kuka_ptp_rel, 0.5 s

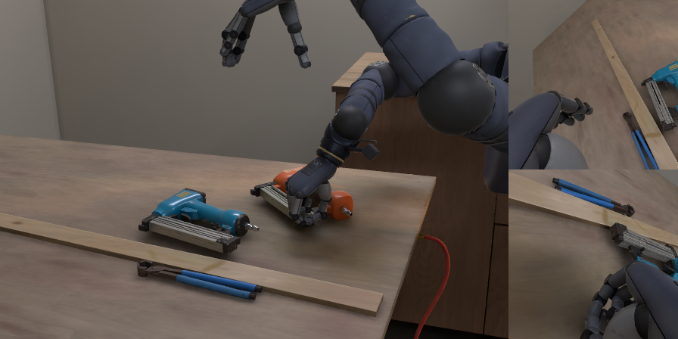R joints 79 8 -92 100 -131 64 -127, 457 148 24, 0 -1 -100, 69 73 0, 0, tips 19 40 106, 20 50 107, 7 44 68, -10 41 61, -21 40 55. L joints 141 68 -95 98 96 -97 30, 461 371 412, 0 0 -100, -100 0 0, 96, tips 15 12 123, 21 -106 124, 4 -106 125, -13 -107 122, -28 -104 102. Torso joints 598. Camera 93 1448 655, 32 -88 -35, -94 -34 -3

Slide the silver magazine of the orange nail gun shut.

R: PTP_REL {A1 1.29, A2 -1.71, A3 0.80, A4 0.96, A5 0.71, A6 2.28, A7 1.69}
R: GRIP(11.3)
R: SET_thumb({thumb_x -1.1, thumb_y -31.5, thumb_z 21.7})
R: SET_index({index_x -5.6, index_y 35.5, index_z 21.7})
R: SET_middle({middle_x 0.1, middle_y -0.9, middle_z 1.9})
R: SET_ring({ring_x 0.4, ring_y -1.0, ring_z 2.6})
R: SET_little({little_x 0.4, little_y -0.7, little_z 0.7})
L: PTP_REL {A1 0.11, A2 0.26, A3 0.07, A4 0.15, A5 0.03, A6 -0.09, A7 -0.06}
